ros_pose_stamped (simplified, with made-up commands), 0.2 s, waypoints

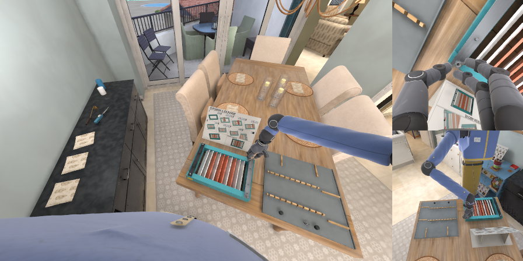R 733 -195 106, 0 0 -100, -52 86 0, 14, tips 0 -24 176, 15 25 178, -15 0 174. Base. Camera 131 21 976, 61 23 -76, 35 -94 -1
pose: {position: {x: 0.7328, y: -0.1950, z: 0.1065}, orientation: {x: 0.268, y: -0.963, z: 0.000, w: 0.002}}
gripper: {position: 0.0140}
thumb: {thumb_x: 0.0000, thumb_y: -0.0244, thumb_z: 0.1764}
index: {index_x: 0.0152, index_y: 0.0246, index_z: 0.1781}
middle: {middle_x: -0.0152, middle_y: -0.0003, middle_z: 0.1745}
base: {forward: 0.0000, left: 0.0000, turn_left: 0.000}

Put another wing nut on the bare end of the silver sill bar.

pose: {position: {x: 0.7334, y: -0.1950, z: 0.1035}, orientation: {x: 0.272, y: -0.962, z: -0.001, w: 0.001}}
gripper: {position: 0.0001}
thumb: {thumb_x: 0.0000, thumb_y: -0.0155, thumb_z: 0.1734}
index: {index_x: 0.0152, index_y: 0.0108, index_z: 0.1733}
middle: {middle_x: -0.0152, middle_y: -0.0004, middle_z: 0.1745}
base: {forward: 0.0000, left: 0.0001, turn_left: 0.000}
